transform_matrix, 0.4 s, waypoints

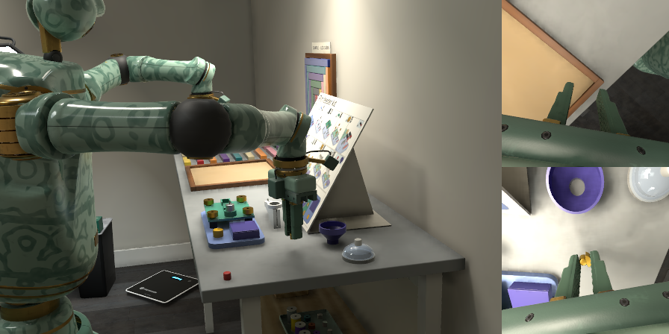R 565 -174 41, 0 0 -100, 30 -96 0, 16. L 443 353 130, 1 0 -100, -89 -46 -1, 34. Base. Camera 324 -1183 414, 15 96 -22, 98 -17 -5
right matrix: 0.955 0.296 0.002 0.565 0.296 -0.955 -0.003 -0.174 0.001 0.003 -1.000 0.041; gripper: 0.016
left matrix: 0.461 -0.887 0.009 0.443 -0.887 -0.461 0.000 0.353 0.004 -0.008 -1.000 0.130; gripper: 0.034
base: 0.000 0.000 0.000

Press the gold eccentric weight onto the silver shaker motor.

right matrix: 0.986 0.169 0.002 0.521 0.169 -0.986 -0.006 -0.111 0.001 0.006 -1.000 0.082; gripper: 0.000
left matrix: 0.448 -0.894 0.003 0.442 -0.894 -0.448 -0.001 0.354 0.003 -0.002 -1.000 0.130
